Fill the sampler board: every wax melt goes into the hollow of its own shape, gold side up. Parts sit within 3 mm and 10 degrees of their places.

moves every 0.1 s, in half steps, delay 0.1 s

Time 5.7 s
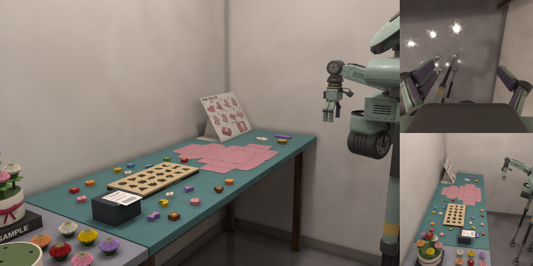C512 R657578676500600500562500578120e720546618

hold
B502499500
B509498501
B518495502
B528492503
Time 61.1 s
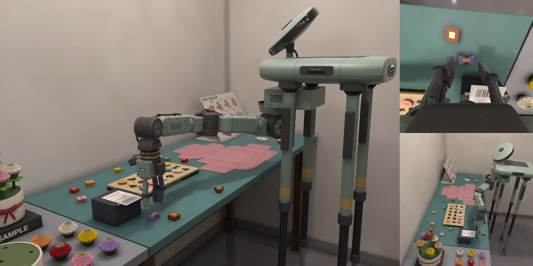C512 R461616526501600500451501413052e506566602

R500512500
hold
hold
R500514500
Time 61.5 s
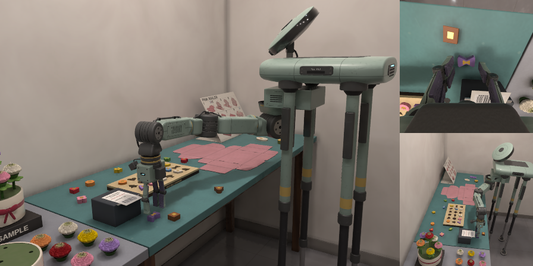C512 R461618526500600500451500413053e505568603

R500528500
R500532500
R500520500500500500484
R500512500
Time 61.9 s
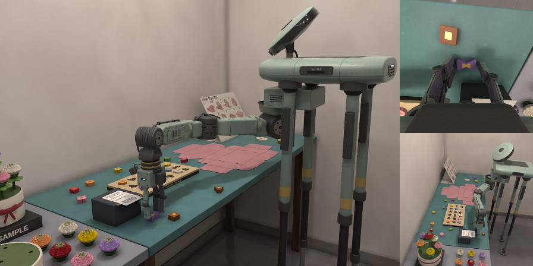C512 R461623526500600500451500413053e505570604

hold
hold
hold
hold
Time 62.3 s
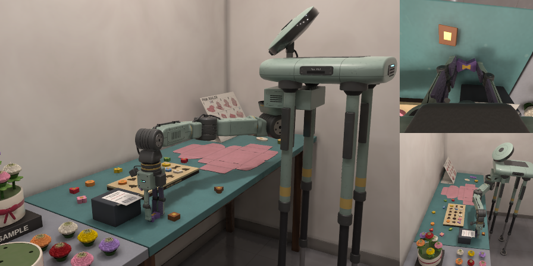C512 R461624526500600500451500413041e504571604

R500496500
R500486500
R500472502
R504452506e500470508
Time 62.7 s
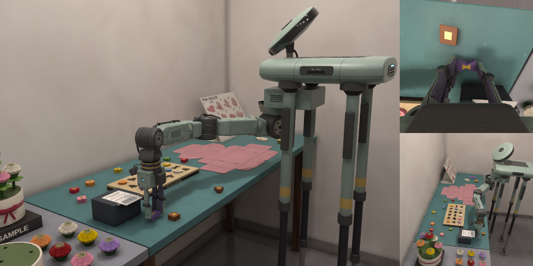C512 R460622526500600500451500413041e505570604

R510436518e491462526
R519436544e473464567
R530454571e458476605
R540474601500502498500e449486633
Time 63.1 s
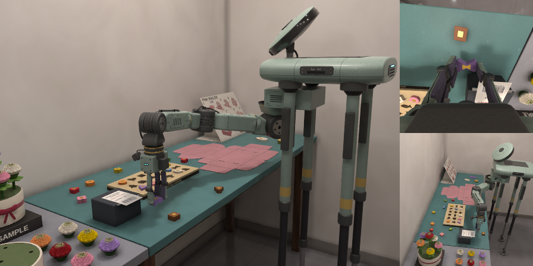C512 R463611532499600500451500413041e502564610

R549488621e455492651
R549500631e469498653
R547502633502502496500e483498646
R543500635e495502640
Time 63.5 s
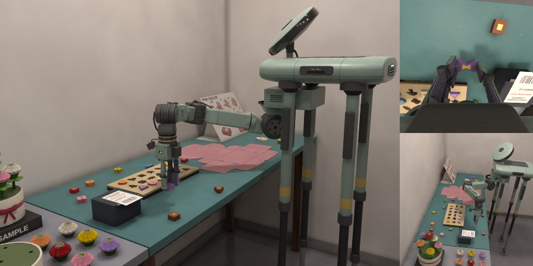C512 R472608556499600499450499413041e493561640

R539500637502504496500e505504636
R533502637e517506638
R527500635500504498500e527506633
R519500638e537510633
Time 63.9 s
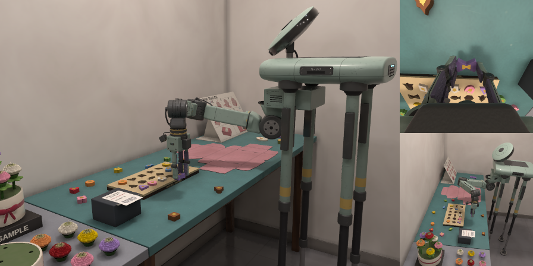C512 R480608583499600500448499414041e494562668

R511500640502504498500e545514627
R501502640e555512623
R493500642e572484618
R481500640500502498500e578480608
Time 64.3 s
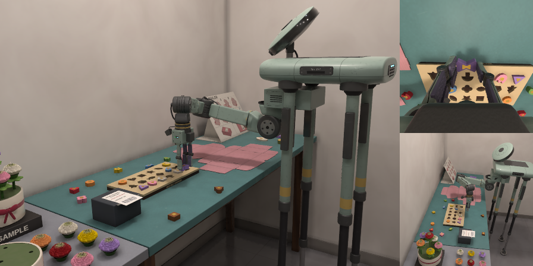C512 R481609611500600500446500416041e502564694

R471500635e574496592
R459504625500502500500e562514573
R456508609502502500500
R462520581
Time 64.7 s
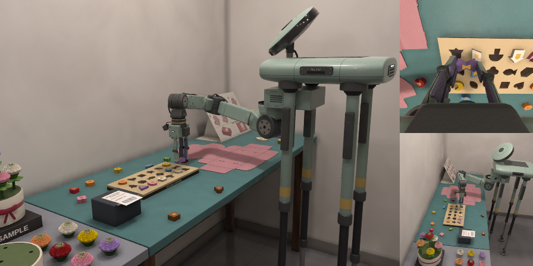C512 R475609638500600499445499416041e517563714

R473530551
R483532526
R492524508
hold
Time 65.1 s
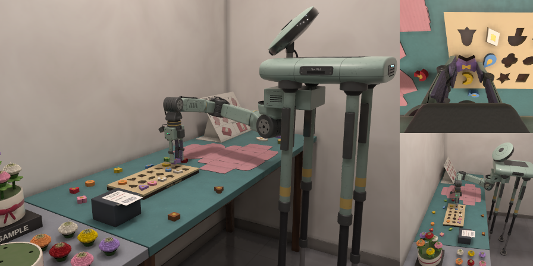C512 R470614647500600500445500416041e522568720

hold
R500500500
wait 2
R500506500500502500500
R500512500
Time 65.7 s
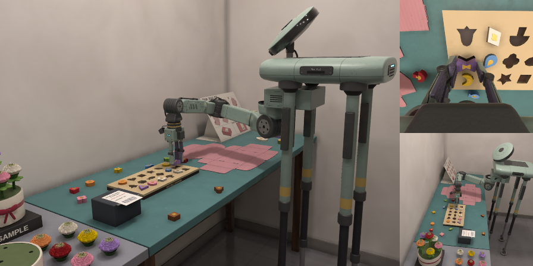C512 R470615647500600500445500416041e522568720

R500514500
R500514500
R500514500e502502502
R500514500e502502502
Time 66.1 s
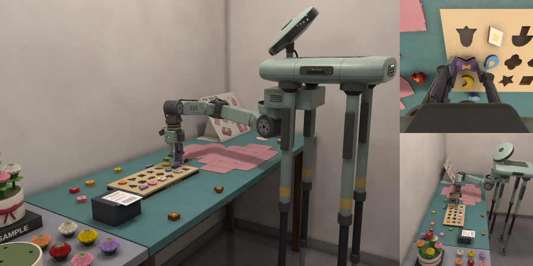C512 R470618647500600500444500417041e522570720

R500508500e502500502
hold
hold
hold
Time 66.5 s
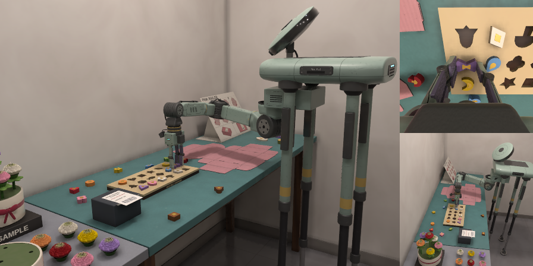C512 R470620647500600500444500417041e522570720

R500504500
R500506500500500500510
R500506500500500500505
hold
hold
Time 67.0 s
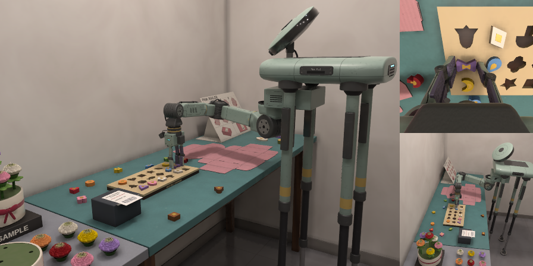C512 R470621647500600500444500417046e522571720

R500498500
R500488500
R500476502
R502462510500504500500
R506454522500508500500
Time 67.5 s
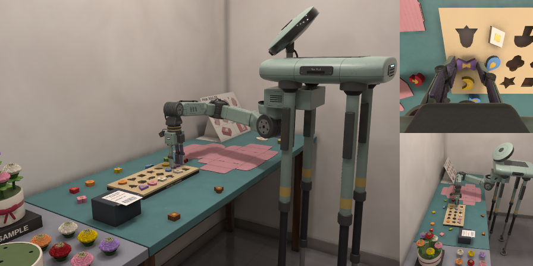C512 R470618647500600500444500417046e522570720

R511462548500514500500e535480525
R516478574500520500500e555488539
R522494598500530500500e575502552
R524500613500536500500e591486552
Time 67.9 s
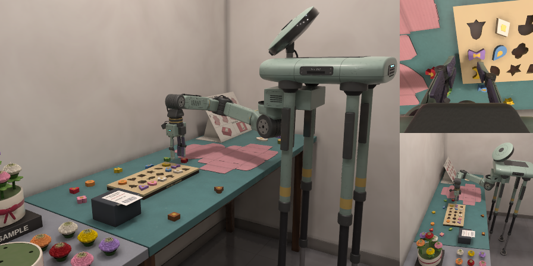C512 R472611657500600500437500423046e529566725

R524506615500536500500e597472546
R522512598500530500500e581482534
R516524574500522500500e559504525
R511534548500514498500e536516517
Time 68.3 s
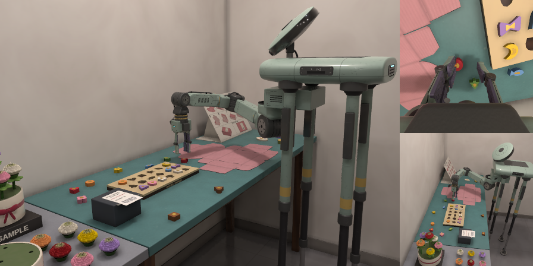C512 R476612678499600500420499440046e547563734

R504530522
R502522508502502500500
R500512500
hold
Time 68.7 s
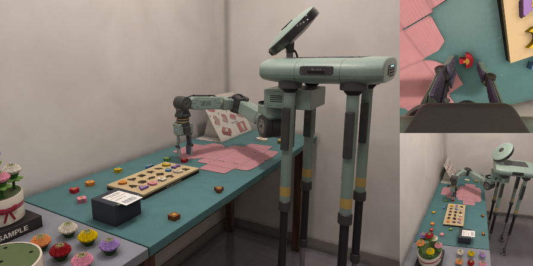C512 R478618685500600500417500445046e552566736

hold
hold
R500512500
R500526498
